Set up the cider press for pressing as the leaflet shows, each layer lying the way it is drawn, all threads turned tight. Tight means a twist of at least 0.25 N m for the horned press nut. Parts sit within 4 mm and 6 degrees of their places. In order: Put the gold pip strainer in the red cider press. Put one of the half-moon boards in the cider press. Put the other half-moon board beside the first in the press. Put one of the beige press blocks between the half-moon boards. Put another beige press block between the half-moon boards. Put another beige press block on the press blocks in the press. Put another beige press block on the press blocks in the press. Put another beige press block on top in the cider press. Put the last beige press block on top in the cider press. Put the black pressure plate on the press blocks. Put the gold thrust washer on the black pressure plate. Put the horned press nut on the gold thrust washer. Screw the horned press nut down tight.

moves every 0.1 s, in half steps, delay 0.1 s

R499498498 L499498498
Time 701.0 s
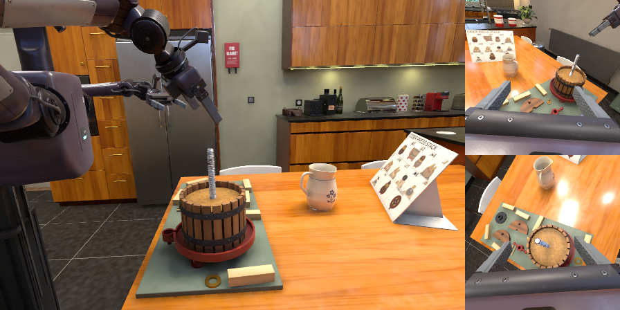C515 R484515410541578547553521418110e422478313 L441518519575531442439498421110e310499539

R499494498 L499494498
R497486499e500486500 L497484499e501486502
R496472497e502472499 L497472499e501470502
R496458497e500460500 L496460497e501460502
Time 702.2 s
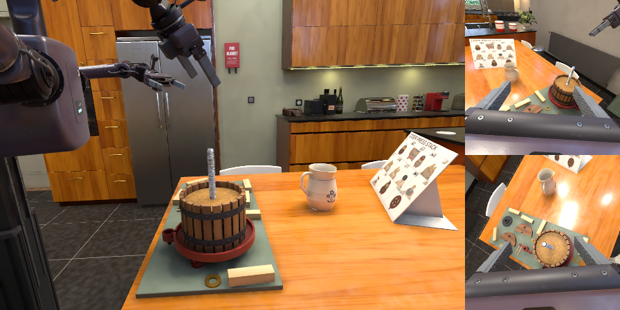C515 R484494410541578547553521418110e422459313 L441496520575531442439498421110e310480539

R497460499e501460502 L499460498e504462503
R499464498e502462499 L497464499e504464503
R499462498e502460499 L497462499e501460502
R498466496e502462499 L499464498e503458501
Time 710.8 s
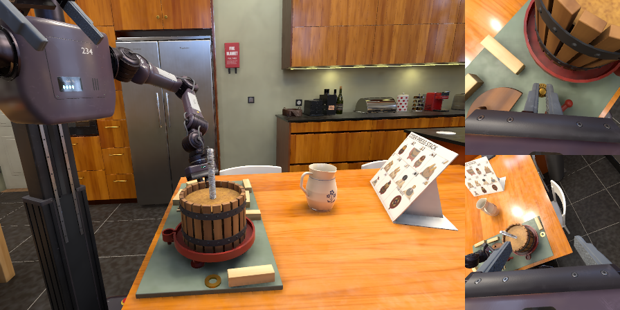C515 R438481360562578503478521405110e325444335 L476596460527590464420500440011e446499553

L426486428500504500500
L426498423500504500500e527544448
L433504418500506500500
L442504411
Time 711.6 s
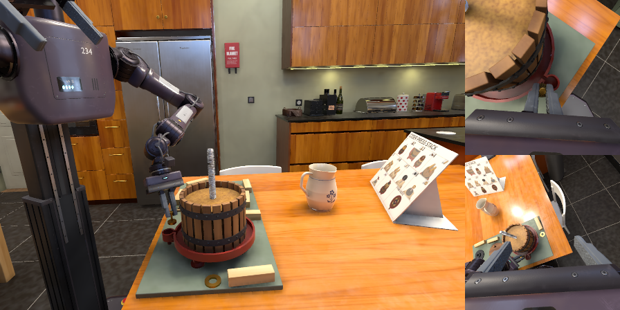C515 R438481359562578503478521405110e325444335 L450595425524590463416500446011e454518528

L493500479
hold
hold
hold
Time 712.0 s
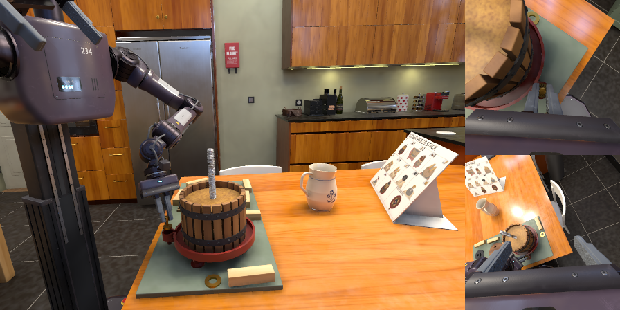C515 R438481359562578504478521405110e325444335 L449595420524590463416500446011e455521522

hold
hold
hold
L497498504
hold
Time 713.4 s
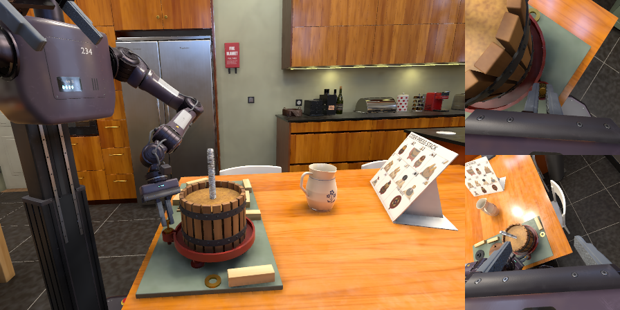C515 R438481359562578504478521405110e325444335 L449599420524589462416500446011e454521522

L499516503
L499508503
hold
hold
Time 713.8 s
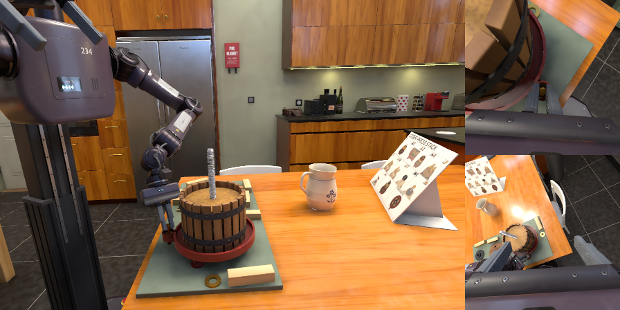C515 R438481359562578504478521405110e325444335 L449602421524589462416500446011e454521522

L499500503500500500515
hold
hold
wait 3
L497486504
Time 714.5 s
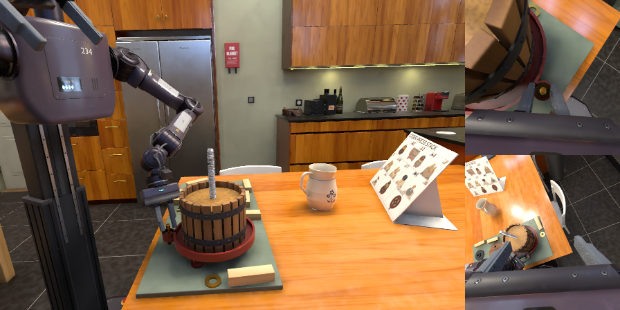C515 R438481359562578504478521405110e325444335 L449602421524589462416500446026e454521522

L493464508
L496450527500502500518
L503446553500506500500
L511456578500510500500
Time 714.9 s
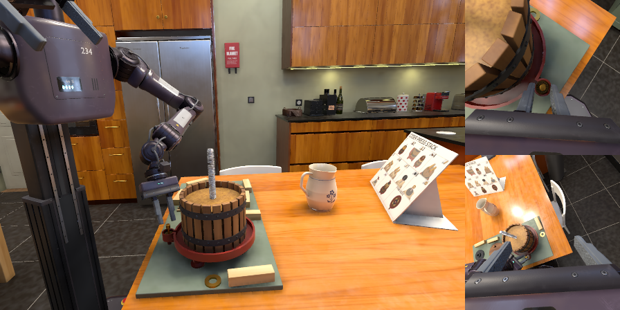C515 R438481359562578504478521405110e325444335 L449596423524589462415500447026e454519525

L521474593500514500500
L530490597501516502500
L536498596501516502500
L543504591500516500500
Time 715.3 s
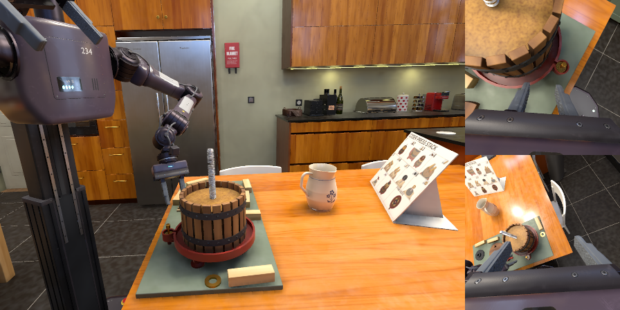C515 R438481359562578504479521405110e325444335 L453589442520590460410500455044e451506544

L547512586500516500500
L554518582500518500500
L559522580500518500500
L560524577500520500500
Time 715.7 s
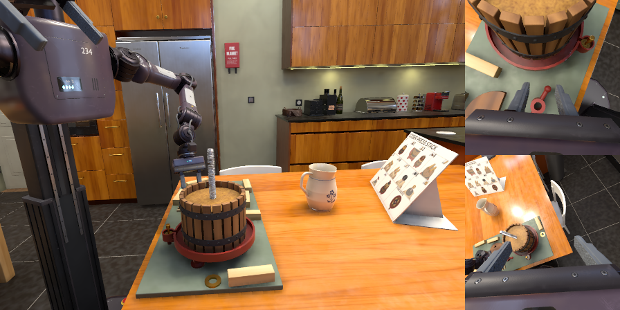C515 R438481359562578504478521405110e325444335 L465592461514590458405500467044e444494557

L562524576500522500500
L562522576500522500500
L561522574500524500500
L560522572502526499500
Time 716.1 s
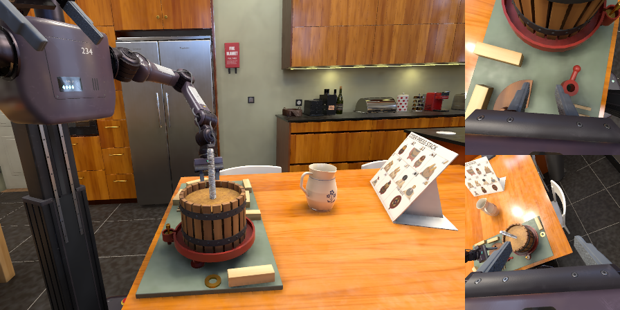C515 R438481359562578503478521405110e325444335 L479597478507590456401499483044e442490560

L559522571502528499500
L548518558500524500500
L533512542500518500500
L519506524502510499500
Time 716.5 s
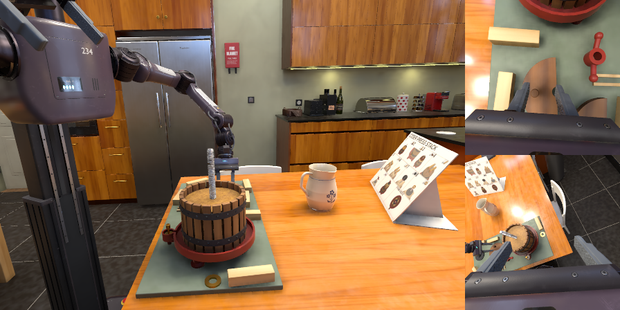C515 R438481360562578503478521405110e325444335 L492602493498590456400499503044e445492557

L506500511502504499500
hold
hold
hold
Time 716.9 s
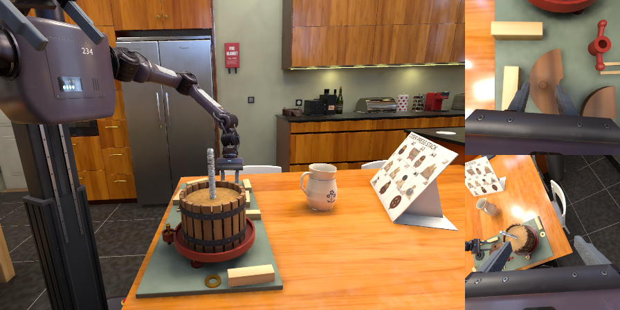C515 R438481360562578503478521405110e325444335 L495603496496590456400500508044e446493556

hold
hold
L498498496
hold
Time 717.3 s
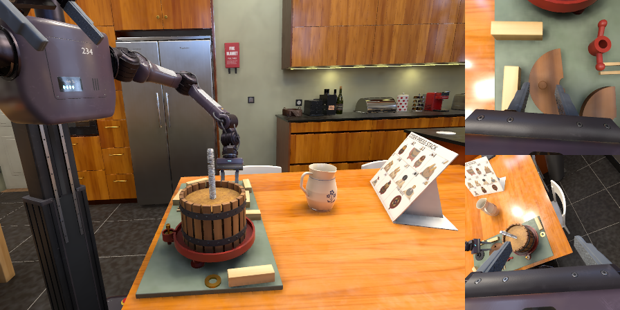C515 R438481360562578503478521405110e325444335 L495603496496590456400500508044e446493556

hold
hold
L496514497
L495530494
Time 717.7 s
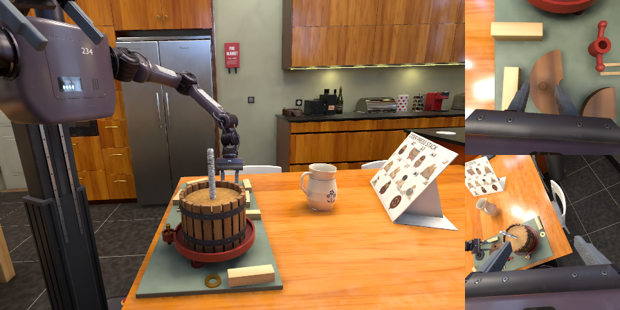C515 R438481359562578503478521405110e325444335 L495603495496590456400500508044e446493556

L496534493
L496532493
L497524495
L495518496
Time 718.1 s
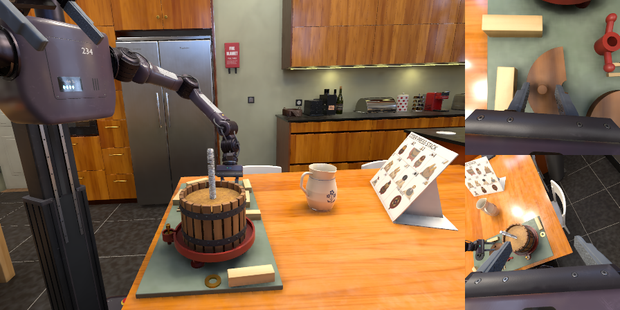C515 R438481359562578503478521405110e325444335 L494611494496590456400500508044e448497553

L497510499
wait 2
L498498501500500500460
L498498501500500500460
L498498501500500500460
hold
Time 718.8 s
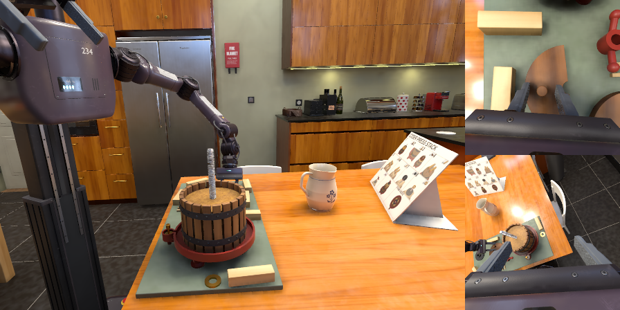C515 R438481359562578503478521405110e325444335 L494613493496590456400500508044e448498552

hold
L499498498500500500465
hold
L497498499
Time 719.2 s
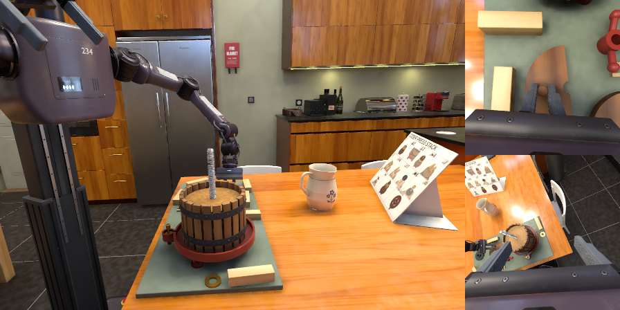C515 R438481360562578503478521405110e325444335 L494613493496590456400499508017e448498552

L497494499
L498472501
L500446500
L501420493
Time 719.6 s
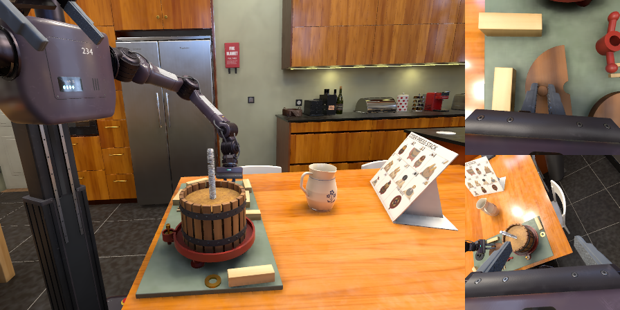C515 R438481359562578503478521405110e325444335 L494610493496590456400500508017e448497553

L504404482
L511402469
L518406457500502500500
L522408446
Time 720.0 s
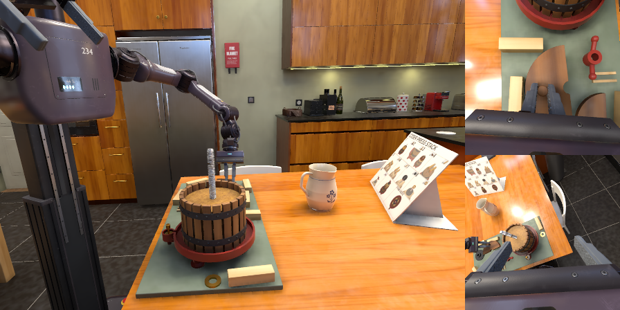C515 R438481360562578503478521405110e325444335 L496591490496590456400500508017e446489557

L523412441e526490480
L525420435500502500500e534492471
L526426428
L523438418498502501500
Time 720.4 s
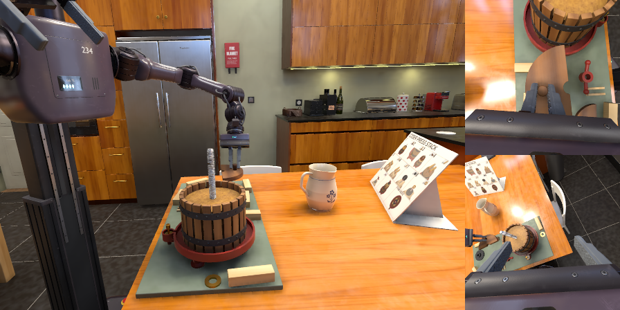C515 R438481359562578503478521405110e325444335 L501572477496590457400500509017e450487554

L521450410498502501500
L513468403500502500500
L503482397
L492494394499502498500
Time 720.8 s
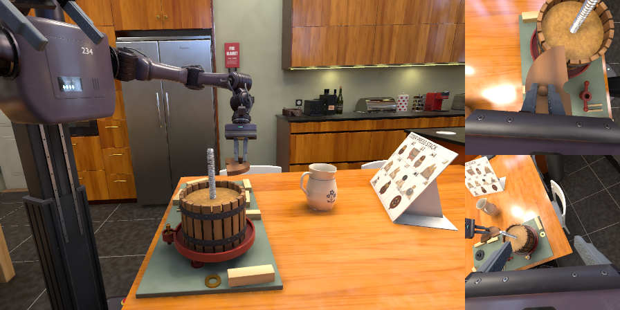C515 R438481359562578503478521405110e325444335 L506562457495590456401499511017e460488542

L487500396499502498500
L482506401500502500500
L483508407
L486506430
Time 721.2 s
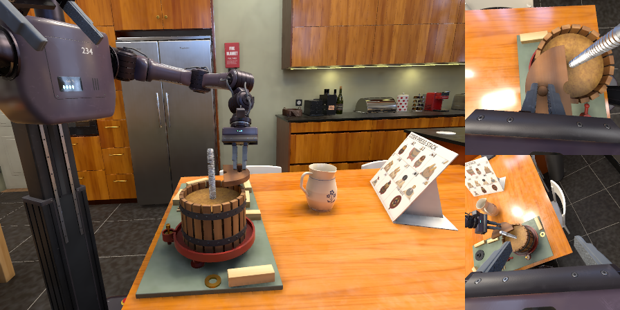C515 R438481359562578503478521405110e325444335 L504562434494590457401499512017e467492526

L490502455
L493500479
hold
hold
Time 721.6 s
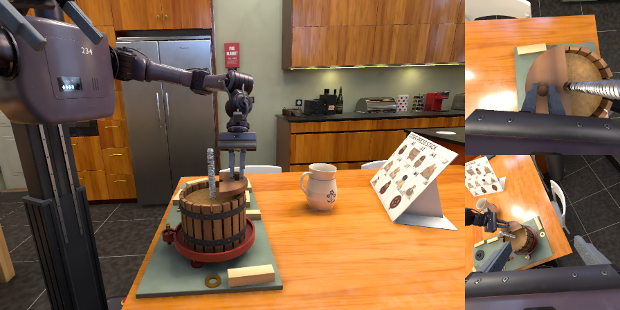C515 R438481359562578503478521405110e325444335 L502563422494590457401499512017e470493517

hold
hold
hold
hold
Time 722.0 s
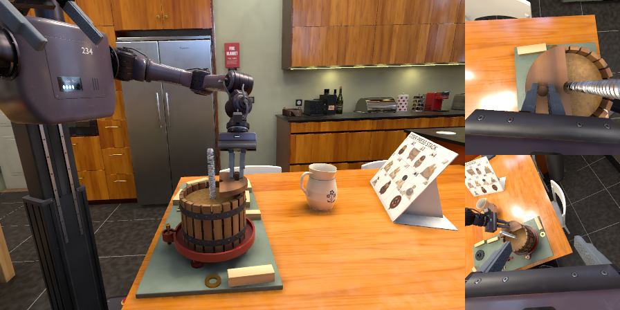C515 R438481359562578503478521405110e325444335 L502563423494590457401500512017e470493517

hold
hold
L482502505500502500500
L468508503
L471514501
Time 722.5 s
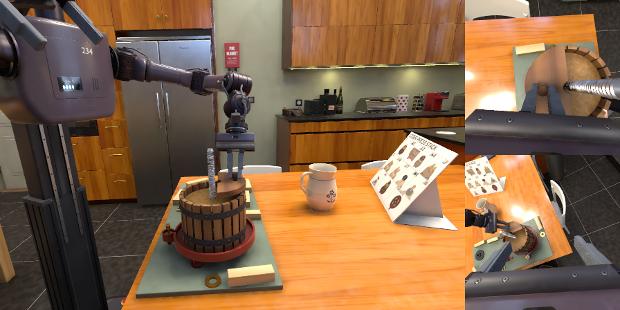C515 R438481359562578503478521405110e325444335 L499564423494590457401500513017e469494518

L483516502
L493520504
L498524501
L498526501
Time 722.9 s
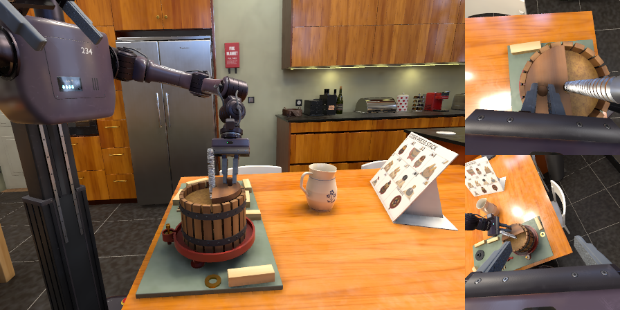C515 R438481359562578504478521405110e325444335 L497569423494590457401500513017e469496519

L496524502
L498512501
L498502501
hold
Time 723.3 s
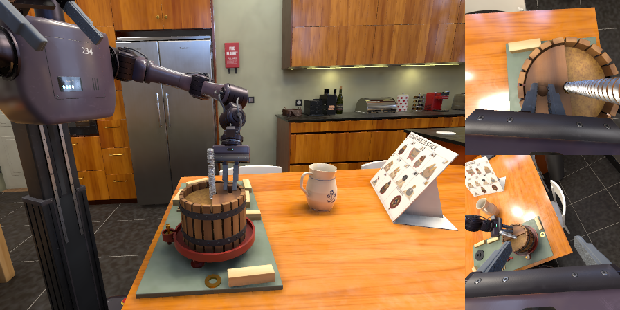C515 R438481359562578503478521405110e325444335 L497573423494590457401500513017e468498518

hold
hold
L499498503500500500515
hold
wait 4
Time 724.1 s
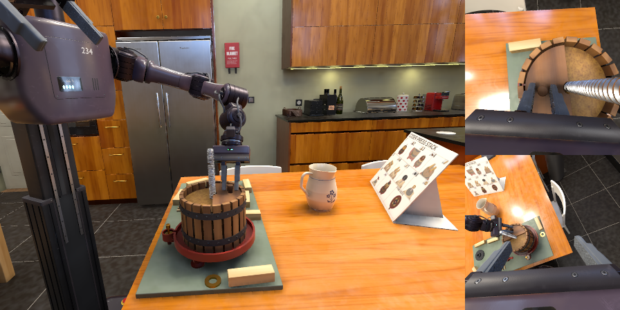C515 R438481359562578503478521405110e325444335 L497573423494590457401500513032e468498518

L497496504
L498474510
L499450516500498500512
L500432527499488498500
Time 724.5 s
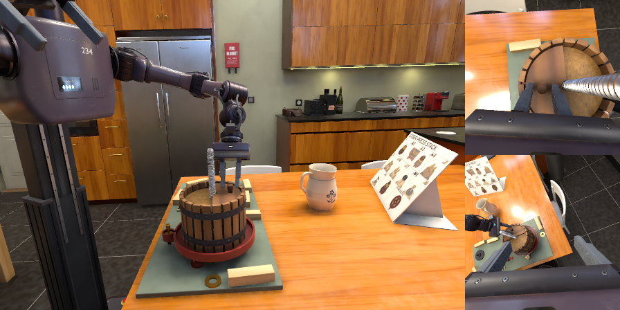C515 R438481359562578504478521405110e325444335 L497569424494590457401500513032e468497519

L499426537500478500500
L497432542500470500500
L496448540500466500500
L495470539500464500500
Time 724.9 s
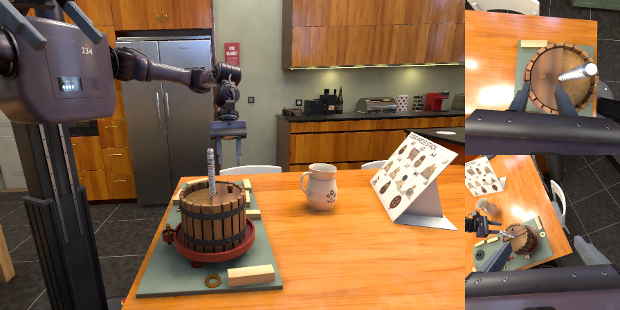C515 R438481359562578504479521405110e325444335 L497554432503590456400500494044e466492529

L494486537500462500500
L492498536500464500500
L491502534500464500500
L491508534500462500500
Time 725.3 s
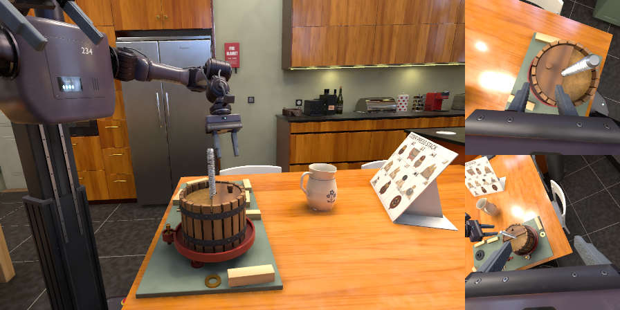C515 R438481359562578504478521405110e325444335 L496552439515590459406500467044e462490537

L491510534500462500500
L489514535500464500500
L492516536500464500500e489496517
L491518534500464500500e491496514
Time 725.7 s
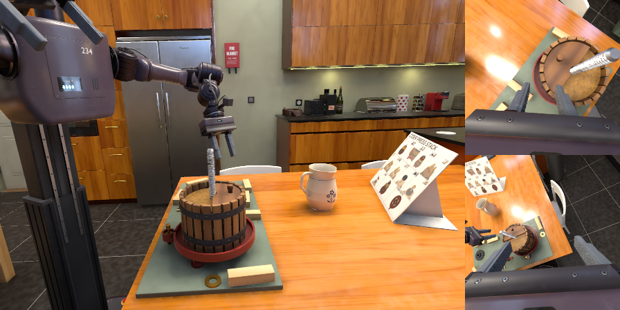C515 R438481359562578503478521405110e325444335 L494555447526590465419500441044e459490543

L490518532500464500500
L487520536500462500500
L487520536500462500500
L488522533500464500500
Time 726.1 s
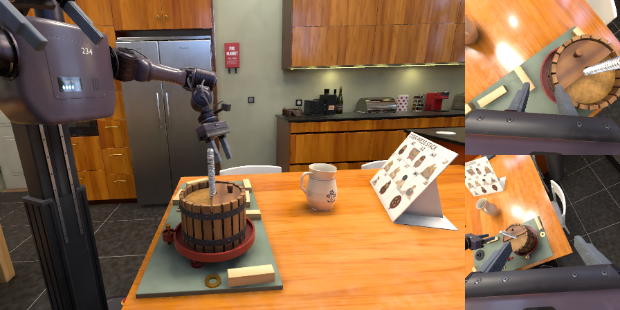C515 R438481359562578503478521405110e325444335 L492559455535590473440500420044e456490546

L489524535500464500500
L489524535500462500500
L487524536500462500500
L486522534502464499500
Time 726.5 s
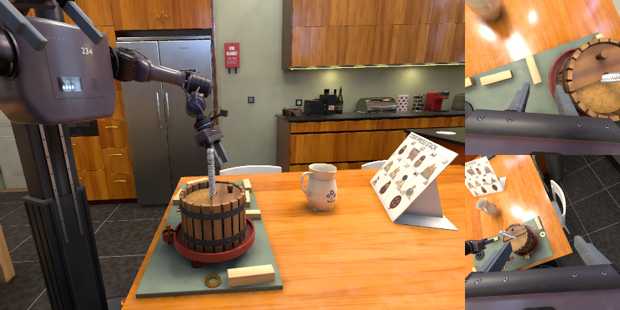C515 R438481359562578503478521405110e325444335 L490565462541590484465499406044e455492547

L486522534502464499500
L484524535500464500500
L485524537500462500500
L485524537500462500500e509506486
